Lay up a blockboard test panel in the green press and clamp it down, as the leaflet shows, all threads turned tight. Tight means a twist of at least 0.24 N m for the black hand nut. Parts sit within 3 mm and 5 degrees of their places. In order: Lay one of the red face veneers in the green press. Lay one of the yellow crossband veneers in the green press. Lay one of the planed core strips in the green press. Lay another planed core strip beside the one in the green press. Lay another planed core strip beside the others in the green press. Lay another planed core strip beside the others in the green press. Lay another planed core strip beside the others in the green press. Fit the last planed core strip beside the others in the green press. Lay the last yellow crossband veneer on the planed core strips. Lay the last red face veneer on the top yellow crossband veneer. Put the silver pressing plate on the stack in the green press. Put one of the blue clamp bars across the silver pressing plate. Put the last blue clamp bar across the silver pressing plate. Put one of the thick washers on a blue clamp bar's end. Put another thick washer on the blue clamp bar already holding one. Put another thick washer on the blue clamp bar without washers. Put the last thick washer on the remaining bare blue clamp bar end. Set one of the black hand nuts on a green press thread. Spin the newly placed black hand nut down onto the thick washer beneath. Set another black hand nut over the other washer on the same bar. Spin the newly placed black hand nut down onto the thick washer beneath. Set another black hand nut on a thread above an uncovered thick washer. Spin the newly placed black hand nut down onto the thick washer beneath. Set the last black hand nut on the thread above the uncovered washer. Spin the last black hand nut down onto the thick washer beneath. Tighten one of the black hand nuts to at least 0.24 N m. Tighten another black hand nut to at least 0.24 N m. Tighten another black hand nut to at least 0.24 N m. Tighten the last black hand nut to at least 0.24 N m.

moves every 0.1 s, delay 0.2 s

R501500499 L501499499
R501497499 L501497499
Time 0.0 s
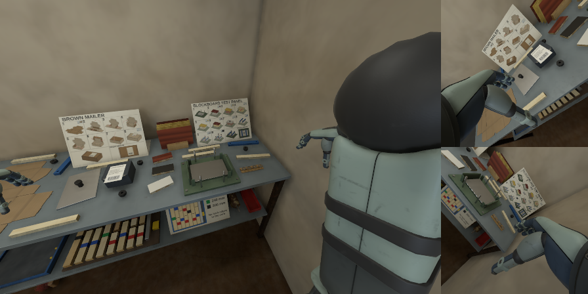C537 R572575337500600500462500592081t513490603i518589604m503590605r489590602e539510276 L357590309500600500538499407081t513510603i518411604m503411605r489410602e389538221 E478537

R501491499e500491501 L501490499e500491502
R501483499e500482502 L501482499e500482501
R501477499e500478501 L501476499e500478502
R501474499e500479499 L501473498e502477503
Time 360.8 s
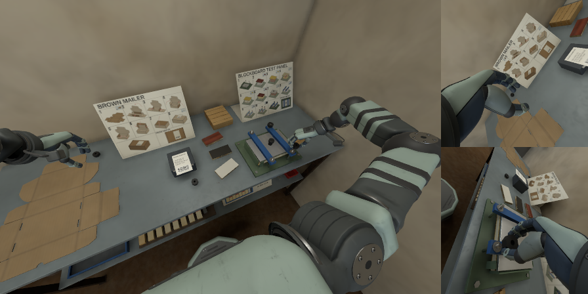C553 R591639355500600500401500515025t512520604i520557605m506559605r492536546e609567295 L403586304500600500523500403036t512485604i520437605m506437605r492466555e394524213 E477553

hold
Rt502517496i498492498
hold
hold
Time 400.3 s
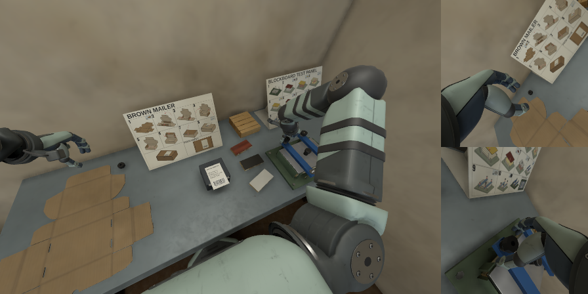C553 R586646372500600500580500560064t512501604i520578605m506578605r492533555e570542317 L403585304500600500523500403036t512485604i520437605m506437605r492466555e394523213 E477553

R495497479500499501500
R491495461500498501500e513485488
R491496466
R491499480
R485500494i500496501
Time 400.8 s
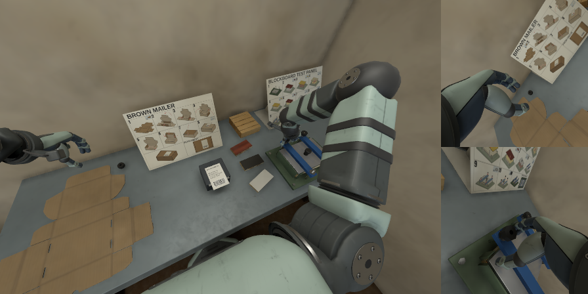C553 R585645364500600500579500562065t512501604i520580605m506578605r492533555e574538313 L403586303500600500523500403036t512485604i520437605m506437605r492466555e394523212 E477553

R480500504
R480499513i501500500
R480499521
R488499525
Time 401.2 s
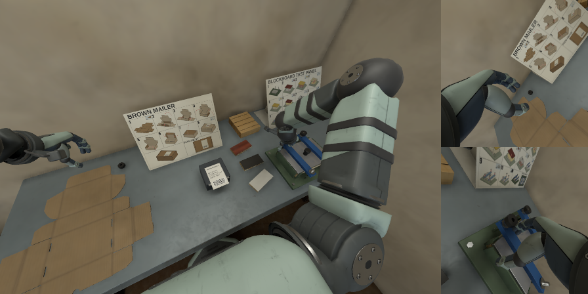C553 R579645360500600500579500561064t512501604i517577605m506578605r492533555e571537315 L403586304500600500523500403036t512485604i520437605m506437605r492466555e394523214 E477553

R497500526i502503500m502506501
R509502517m502508501
R516502505m501509501
R519500493i499499500m500504500
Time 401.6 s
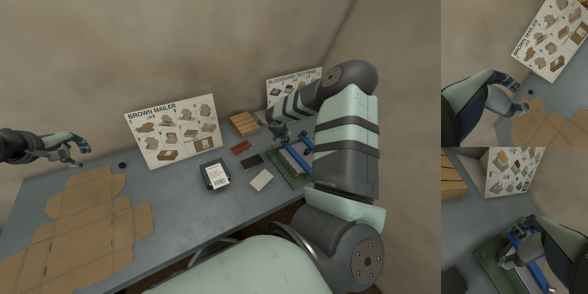C553 R574645370500600500579500561061t512501604i520578605m505572605r492533555e565540318 L403586304500600500523500403036t512485604i520437605m506437605r492466555e395523214 E477553

R521499483
R521500475
R515501472m495494500
R505500474m496492500
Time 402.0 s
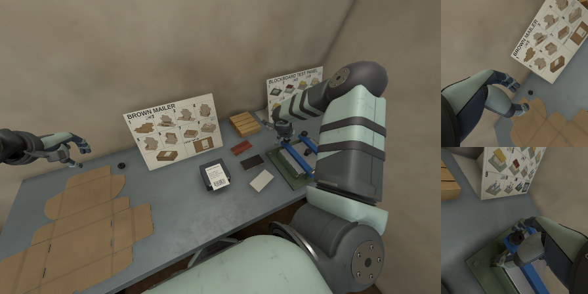C553 R580645368499600501578500563068t512501604i520578605m510586605r492533555e570539315 L403586303500600500523500403036t512485604i520437605m506437605r492466555e395523212 E477553

R494499482i498489502m499496500
R485498494i499493501
R480500503i500499500
R481500513
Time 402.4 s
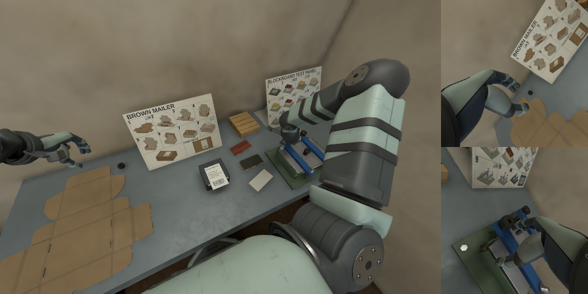C553 R582645360499600500578500562065t512501604i520578605m504578605r492533555e573537314 L403586303500600500523500403036t512485604i520437605m506437605r492466555e394523213 E477553

R484499520i502504499
R491499523
R498500523m502507500
R508502516m502510500
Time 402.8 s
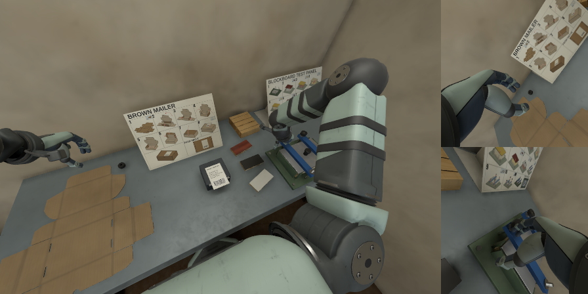C553 R575645364500600500579500561060t512501604i519576605m503572605r492533555e567538317 L403586304500600500523500403036t512485604i520437605m506437605r492466555e395523214 E477553

R515503506m502510500
R520501494i500499500m501507500
R522499483
R522500475m499503500
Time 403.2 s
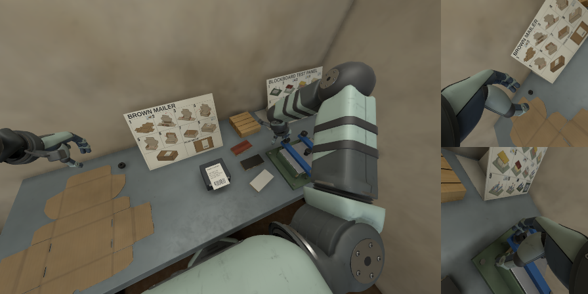C553 R576646371500600500579500562064t512501604i520578605m507577605r492533555e566540317 L403586304500600500523500403036t512485604i520437605m506437605r492466555e395523213 E477553

R515500472i499500501m497495501e518497491
R505500474i496494502m497493501e511498494
R495499481i496489502m498495500
R485499493i499491501
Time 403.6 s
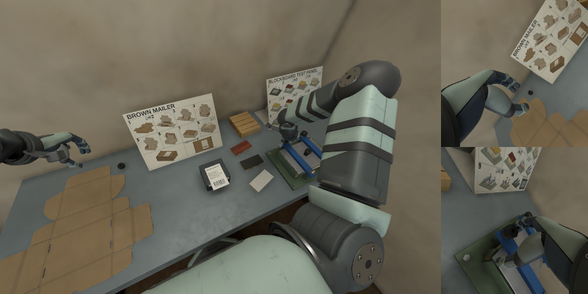C553 R583645363499600501578500562071t512501604i523586603m508583605r492533555e573538313 L403586303500600500523500403036t512485604i520437605m506437605r492466555e394523212 E477553

R480500503i500497500
R481500512i501501500m500499500
R483499520i502504500
R490499523
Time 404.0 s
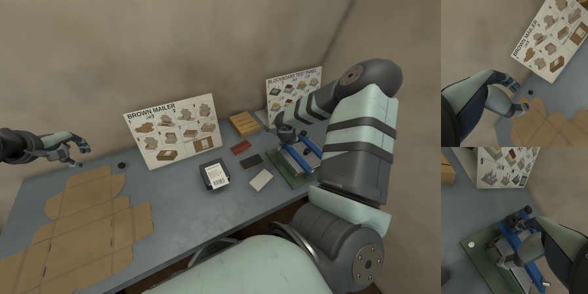C553 R578646360500600500579500562063t512501604i518574606m506578605r492533555e571538315 L403586304500600500523500403036t512485604i520437605m506437605r492466555e394523214 E477553

R498500524m502505501
R508502516m502508501
R515502506m501509501
R520501493m501506500
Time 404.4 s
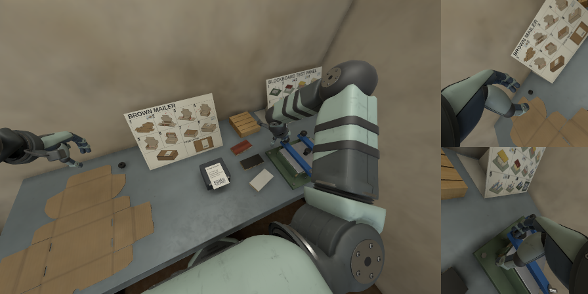C553 R574645370500600500579500561061t512501604i520577606m505572605r492533555e565540318 L403586304500600500523500403036t512485604i520437605m506437605r492466555e395523214 E477553

R523499483
R521500475
R515500472m496495500
R505500474i497493501m497493500
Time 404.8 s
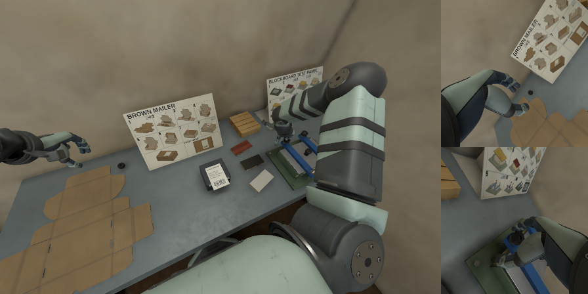C553 R580645368499600501578500562068t512501604i520578606m510585605r492533555e570539315 L403586303500600500523500403036t512485604i520437605m506437605r492466555e395523212 E477553

R495499481i497489501m498496500
R485499493i499491501m499497500
R480499503i500498500
R481500512i501501500
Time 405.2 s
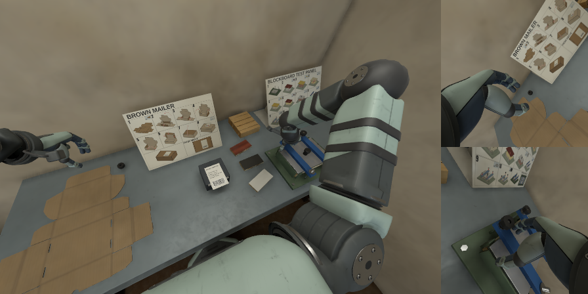C553 R582646360499600500579500562065t512501604i520578605m505579605r492533555e573537314 L403585303500600500523500403036t512485604i520437605m506437605r492466555e394523213 E477553

R483499520i502504500
R490499522i501505500
R498501523m502505501
R508502516m502508501
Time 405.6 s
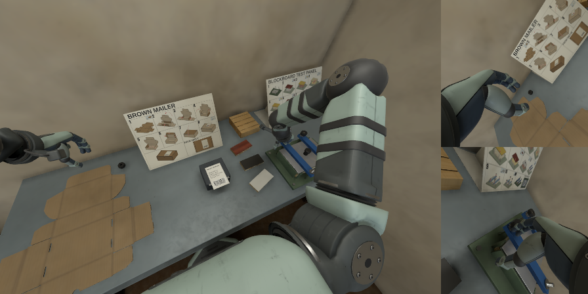C553 R575645364500600500579500561061t512501604i520575605m503573605r492533555e567539317 L403586304500600500523500403036t512485604i520437605m506437605r492466555e395523214 E477553

R516502506m502509501
R522501493m501509500
R522500483
R521500475
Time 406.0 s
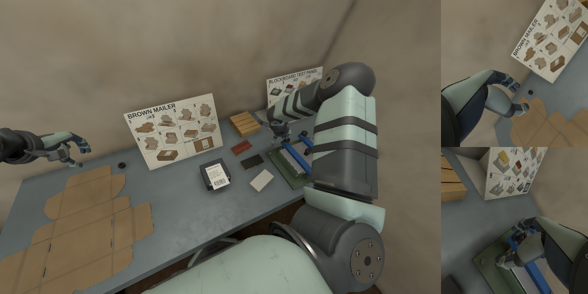C553 R576646371500600500579500562064t512501604i520578606m507577606r492533555e566541317 L403586304500600500523500403036t512485604i520437605m506437605r492466555e395523213 E477553

R515500472m495495500
R506500474i497493501m497493500
R495499481i497489501m499495500
R484499492i499491501
